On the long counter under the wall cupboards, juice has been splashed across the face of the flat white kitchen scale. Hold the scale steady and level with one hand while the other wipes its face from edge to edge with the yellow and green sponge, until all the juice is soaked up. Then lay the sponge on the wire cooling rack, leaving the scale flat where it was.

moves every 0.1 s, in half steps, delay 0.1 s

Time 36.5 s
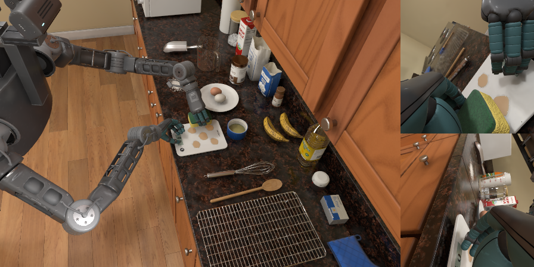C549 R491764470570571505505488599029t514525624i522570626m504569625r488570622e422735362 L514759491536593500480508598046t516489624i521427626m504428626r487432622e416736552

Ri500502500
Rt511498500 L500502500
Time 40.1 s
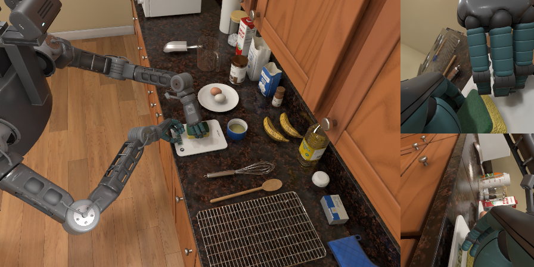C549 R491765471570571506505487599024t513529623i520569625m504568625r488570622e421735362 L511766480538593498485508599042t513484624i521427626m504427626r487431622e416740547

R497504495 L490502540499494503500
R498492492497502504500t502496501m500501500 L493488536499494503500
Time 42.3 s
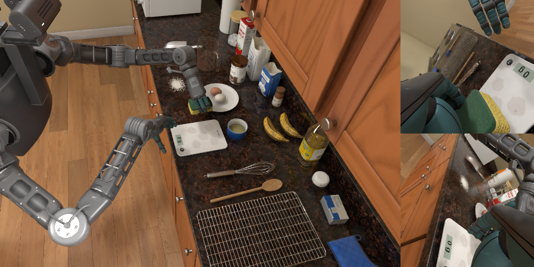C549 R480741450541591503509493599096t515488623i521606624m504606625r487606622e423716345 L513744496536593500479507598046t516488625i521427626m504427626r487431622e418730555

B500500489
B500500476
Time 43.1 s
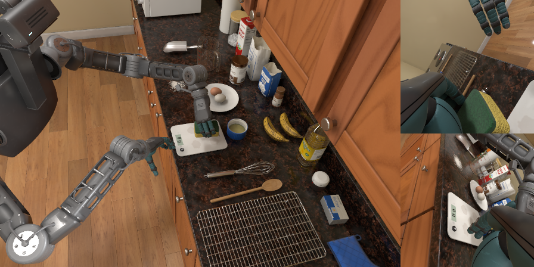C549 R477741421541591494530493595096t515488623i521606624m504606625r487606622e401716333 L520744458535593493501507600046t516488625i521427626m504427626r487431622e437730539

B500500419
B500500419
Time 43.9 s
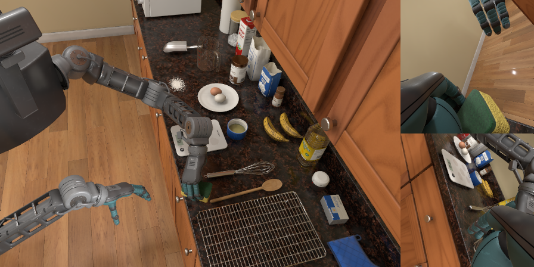C549 R455741373535591479565493576096t515488623i521606624m504606625r487606622e350716322 L509744391529594480540507591046t516488625i521427626m504427626r487431622e466730496

B500500484
hold
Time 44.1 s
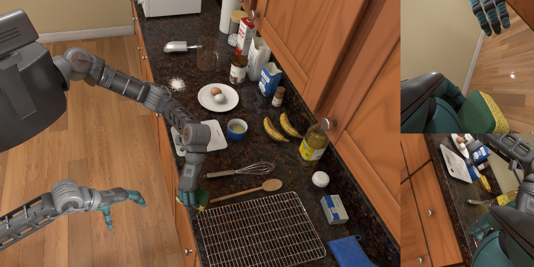C549 R452741369534591477568493573096t515487623i521606624m504606625r487606622e343716322 L507744385528593479544507590046t516488625i521427626m504427626r487431622e468730491

hold
B500500500
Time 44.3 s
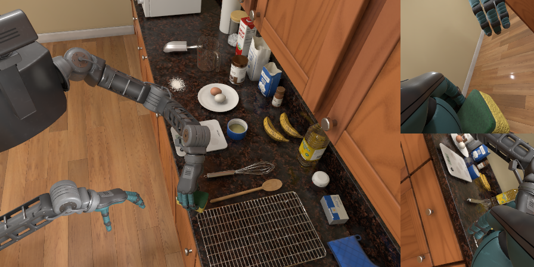C549 R452741369534591477568493573096t515488623i521606624m504606625r487606622e342716322 L507744384528593478544507590046t516488625i521427626m504427626r487431622e469730489

hold
hold
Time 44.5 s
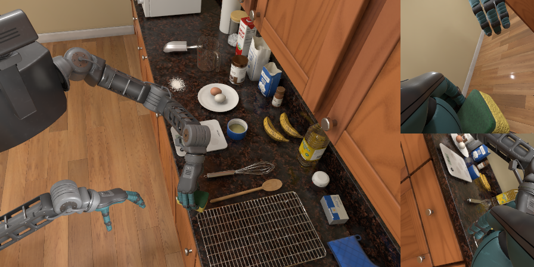C549 R452741369534591477568493573096t515488623i521606624m504606625r487606622e342716322 L507744384528593478544507590046t516488625i521427626m504427626r487431622e469730490

L507502497500496500500
L519502493500492500500
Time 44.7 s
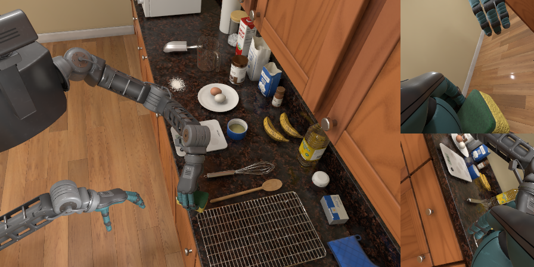C549 R452741368534591477568493573096t515488623i521606624m504606625r487606622e342716322 L507744384528593478544507590046t516488625i521427626m504427626r487431622e469730490

L539504484501484502500
L558506477501476502500
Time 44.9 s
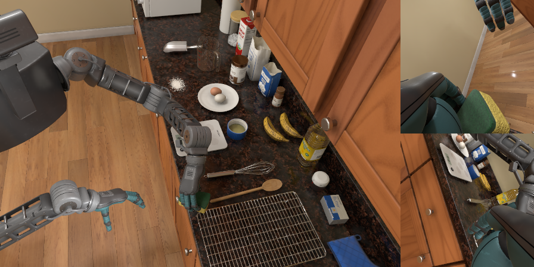C549 R452741368534591477568493573096t515488623i521606624m504606625r487606622e342716322 L509744383529593479541507591046t516488625i521427626m504427626r487431622e469730489

L571510472501470502500
L577514471500466500500
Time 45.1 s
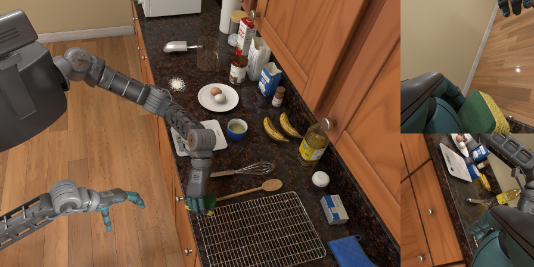C549 R452741368534591477568493573096t515488623i521606624m504606625r487606622e342716322 L516745381530594483532507594046t516488625i521427626m504427626r487431622e469728485

L573522472500466500500
L570532474499470498500
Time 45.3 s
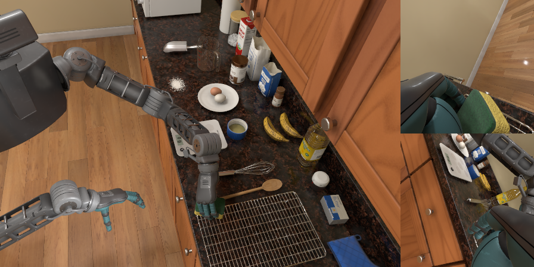C549 R452741368534591477568493573096t515488623i521606624m504606625r487606622e342716322 L524747378531594487520507598046t516488625i521427626m504427626r487431622e469727480

L564544477499472498500
L558554477501474497500
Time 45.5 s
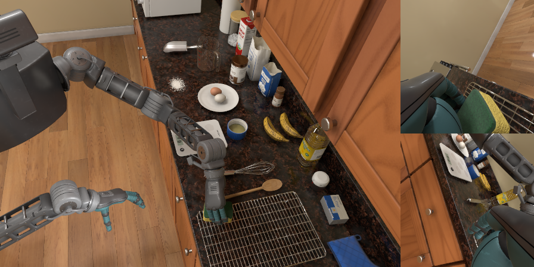C549 R452741368534591477568493573096t515488623i521606624m504606625r487606622e342716322 L532752375533594490508507599046t516488625i521427626m504427626r487431622e469725473

L551558481501478497500
L543554482499482498500
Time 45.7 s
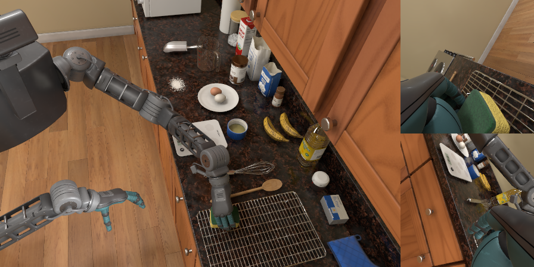C549 R452741368534591477568493573096t515488623i521606624m504606625r487606622e342716322 L536756373534594493501507600046t516488625i521427626m504427626r487431622e468725471

L531546490499486498500
L517538494
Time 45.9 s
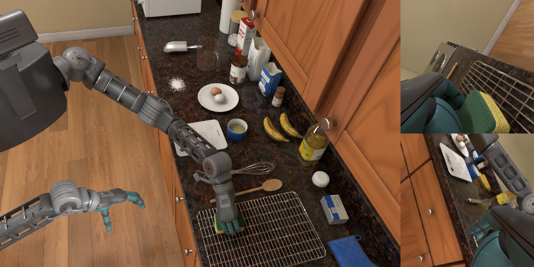C549 R452741368534591477568493573096t515488623i521606624m504606625r487606622e342716322 L540761371534594495496507600046t516488625i521427626m504427626r487431622e467724467

L507528497t499498500i500497501m500497500r500497501
L502520499t499511501i500483502m500483501r500481502
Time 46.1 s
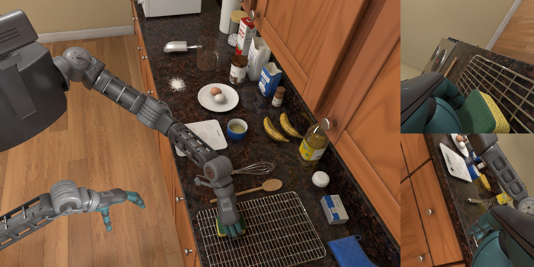C549 R452741368534591477568493573096t515488623i521606624m504606625r487606622e342716322 L541765371535594496494507600046t516488625i521427626m504427626r487431622e467724464

L500510500t499521499i500473499m500471500r501473501
Lt500521498i500474497m500474499r501469498
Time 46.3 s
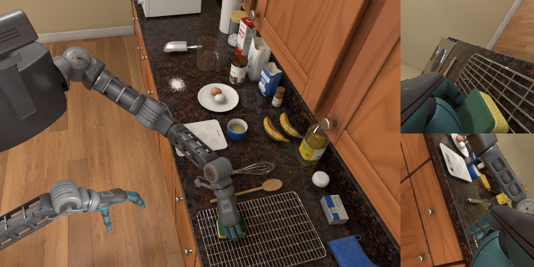C549 R452741368534591477568493573096t515488623i521606624m504606625r487606622e342716322 L542766370535593495494507600063t514494626i521416628m504416627r487419624e466724464

Lt502518496m500483498
Lt502512496
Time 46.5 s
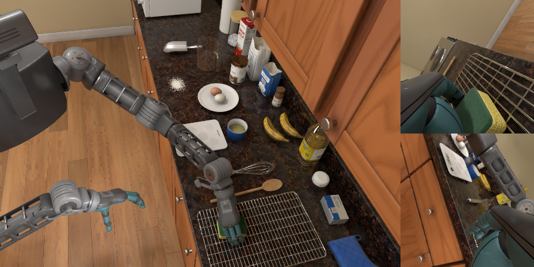C549 R452741368534591477568493573096t515488623i521606624m504606625r487606622e342716322 L542766371535594496494507600096t513509624i521398625m504398626r488399623e466724464

Lt502508497r500497499
Lt502504498
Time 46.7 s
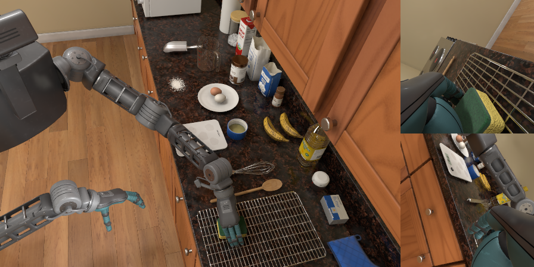C549 R452741368534591477568493573096t515488623i521606624m504606625r487606622e342716322 L542767371535594496494507600096t514516622i521395624m504394625r488394622e466724464

L498496501t502501500
L496490500t504499500
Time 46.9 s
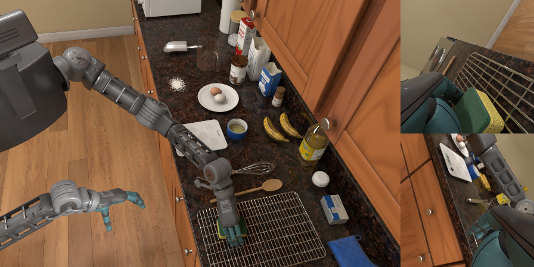C549 R452741368534591477568493573096t515488623i521606624m504606625r487606622e342716322 L542767371535594496494507600096t515518621i521395624m504394625r488393622e466724464

L492478502t501497501
L486464502t499495502
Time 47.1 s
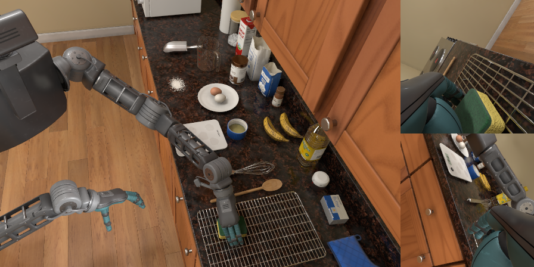C549 R452741368534591477568493573096t515488623i521606624m504606625r487606622e342716322 L541766371535594495494507600096t518517621i521395624m504394625r488393622e466725464

L480452509
L473444517t498497501
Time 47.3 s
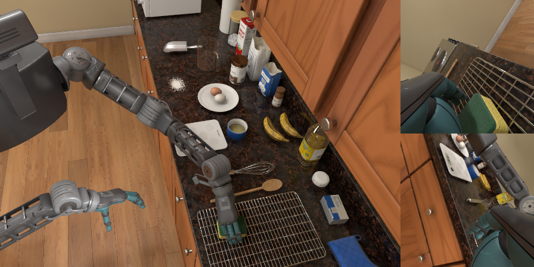C549 R452741368534591477568493573096t515488623i521606624m504606625r487606622e342716322 L539761371535594495494507600096t516515622i521395624m504394625r488393622e467725466

L467436529
L460428536
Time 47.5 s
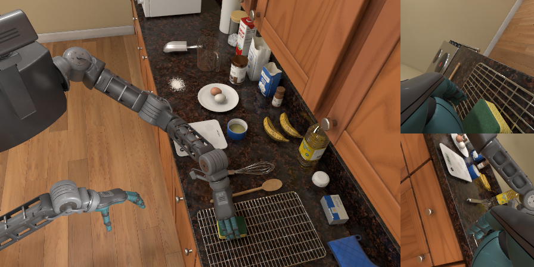C549 R452741368534591477568493573096t515487623i521606624m504606625r487606622e342716322 L536754374535593495494507600096t515512623i521395624m504394625r488393622e468726472

L459426539
L459428539e511492552
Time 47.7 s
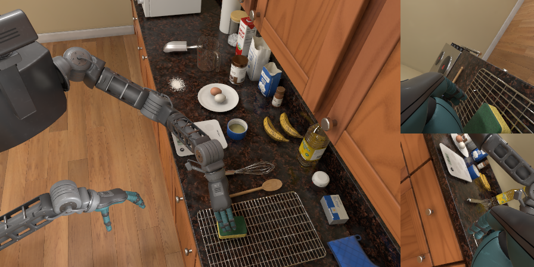C549 R452741368534591477568493573096t515488623i521606624m504606625r487606622e342716322 L531746378535593495494507600096t515512623i521395624m504394625r488393622e469726478

L466442531
L475460523
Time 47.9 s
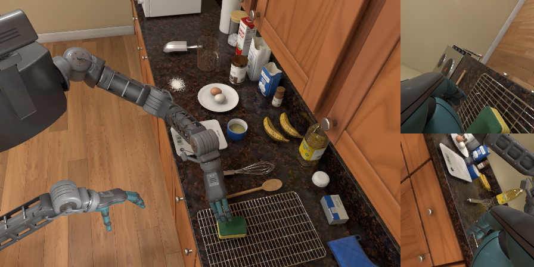C549 R452741368534591477568493573096t515487623i521606624m504606625r487606622e342716322 L528741381536593495494507600096t515512623i521395624m504394625r488393622e470725480

L487480510
L495492504
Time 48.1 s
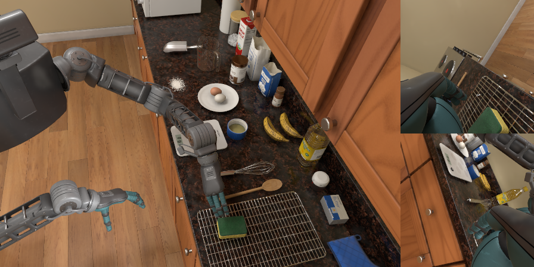C549 R452741368534591477568493573096t515488623i521606624m504606625r487606622e342717322 L526737383535593495494507600096t515512623i521395624m504394625r488393622e471725483

hold
hold
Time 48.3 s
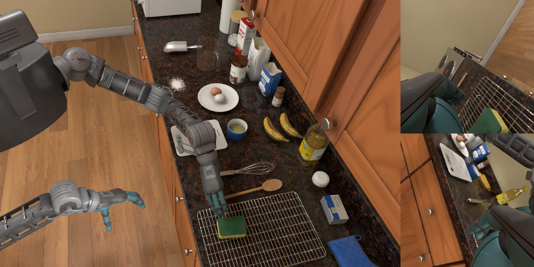C549 R452741368534591477568493573096t515487623i521606624m504606625r487606622e342717322 L526737384535594495494507600096t515512623i521395624m504394625r488393622e471724484

hold
hold
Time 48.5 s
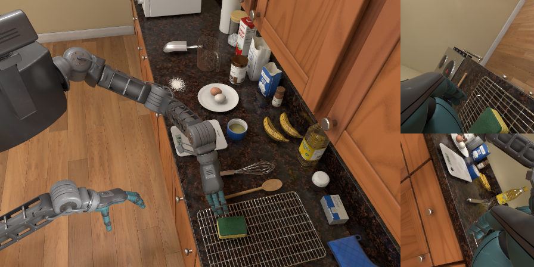C549 R452741368534591477568493573096t515488623i521606624m504606625r487606622e342716322 L526737384535594495494507600096t515512623i521395624m504394625r488393622e471724484

hold
hold
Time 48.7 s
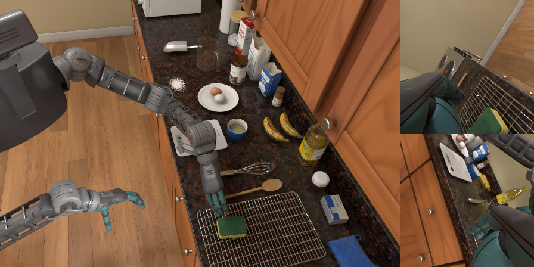C549 R452741368534591477568493573096t515488623i521606624m504606625r487606622e342716322 L526737384535594495494507600096t515512623i521395624m504394625r488393622e471724484

hold
hold
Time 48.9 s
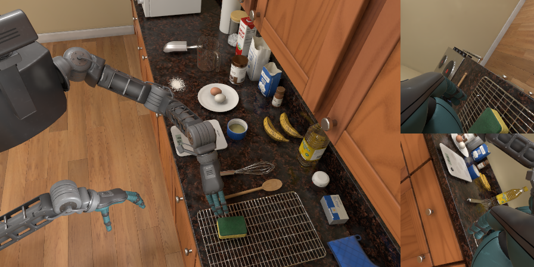C549 R452741368534591477568493573096t515487623i521606624m504606625r487606622e342716322 L526737384535594495494507600096t515512623i521395624m504394625r488393622e471724484

hold
hold
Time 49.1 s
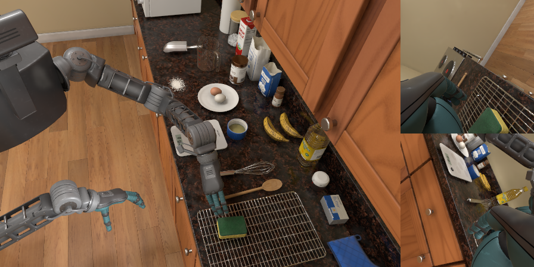C549 R452741368534591477568493573096t515488623i521606624m504606625r487606622e342716322 L526737384535594495494507600096t515512623i521395624m504394625r488393622e471724484

hold
hold
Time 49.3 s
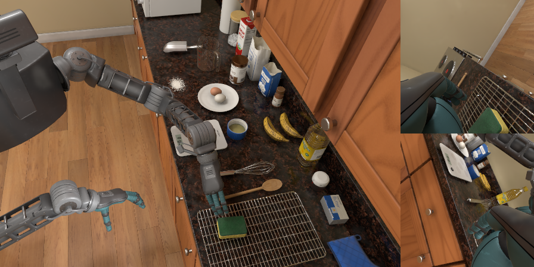C549 R452741368534591477568493573096t515488623i521606624m504606625r487606622e342716322 L526737384535594495494507600096t515512623i521395624m504394625r488393622e471724484

hold
hold
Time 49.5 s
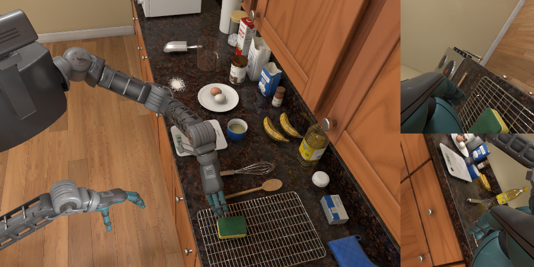C549 R452741368534591477568493573096t515487623i521606624m504606625r487606622e342716322 L526737384535594495494507600096t515512623i521395624m504394625r488393622e471724484

hold
hold
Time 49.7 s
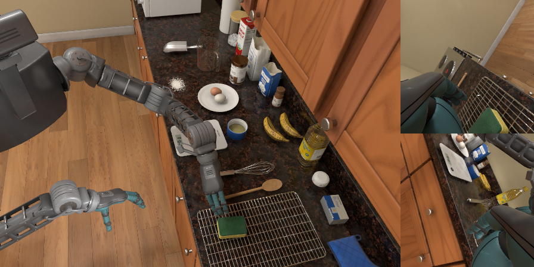C549 R452741368534591477568493573096t515488623i521606624m504606625r487606622e342716322 L526737384535594495494507600096t515512623i521395624m504394625r488393622e471724484

hold
hold
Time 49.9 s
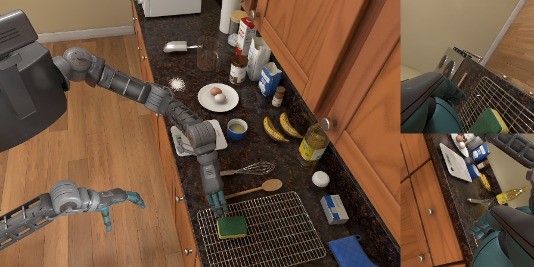C549 R452741368534591477568493573096t515488623i521606624m504606625r487606622e342716322 L526737384535594495494507600096t515512623i521395624m504394625r488393622e471724484

hold
hold
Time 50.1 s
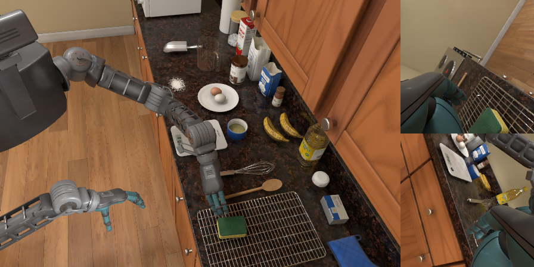C549 R452741368534591477568493573096t515488623i521606624m504606625r487606622e342716322 L526737384535594495494507600096t515512623i521395624m504394625r488393622e471724484

hold
hold
